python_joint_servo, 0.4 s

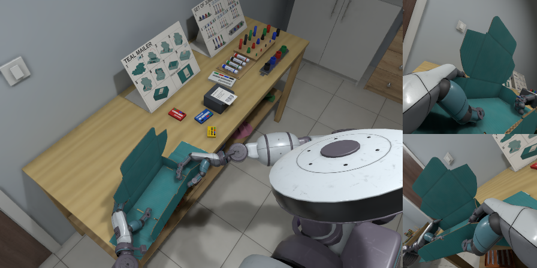R joints 27 54 -33 114 108 -13 11, 571 -115 816, 1 95 -32, 100 0 2, 34, tips 22 28 154, 30 84 155, 6 82 154. L joints 22 21 -7 107 84 -36 -9, 644 89 801, 19 -88 -44, -93 -1 -38, 68, tips 36 -17 153, 30 -107 154, 6 -105 154. Torso joints 452. Base. Camera 155 357 1920, 36 -50 -79, -80 -61 2
right.servo_j([0.470, 0.937, -0.583, 1.989, 1.882, -0.222, 0.196])
right.gripper.move(0.034)
right.move_thumb(0.022, 0.028, 0.154)
right.move_index(0.030, 0.084, 0.155)
right.move_middle(0.006, 0.082, 0.154)
left.servo_j([0.378, 0.360, -0.126, 1.859, 1.474, -0.627, -0.154])
left.gripper.move(0.068)
left.move_thumb(0.036, -0.017, 0.153)
left.move_index(0.030, -0.107, 0.154)
left.move_middle(0.006, -0.105, 0.154)
torso.move(0.452)
base.move(0.000, 0.000, 0.000)

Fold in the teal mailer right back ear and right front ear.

right.servo_j([0.224, 0.861, -0.250, 1.958, 2.121, -0.427, -0.090])
right.gripper.move(0.046)
right.move_thumb(0.022, 0.022, 0.153)
right.move_index(0.030, 0.093, 0.155)
right.move_middle(0.006, 0.094, 0.155)
left.servo_j([0.379, 0.345, -0.128, 1.819, 1.531, -0.640, -0.224])
left.gripper.move(0.075)
left.move_thumb(0.021, -0.009, 0.153)
left.move_index(0.030, -0.103, 0.154)
left.move_middle(0.006, -0.105, 0.155)
